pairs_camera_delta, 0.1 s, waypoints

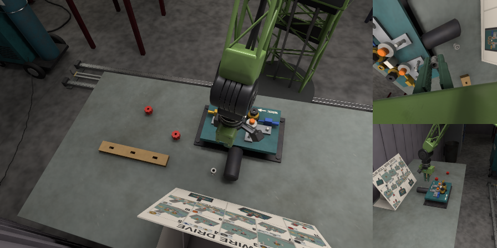R 132 59 772, 10 54 84, -43 78 -45, 16. Base. Camera 1648, -10 -53 -84

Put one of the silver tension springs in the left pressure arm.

position x=+35 y=-25 z=-2 rotation rx=+0.6 ry=+0.7 rz=+0.3 grip=-8 | base forward=+0 left=+0 turn_left=+0.0
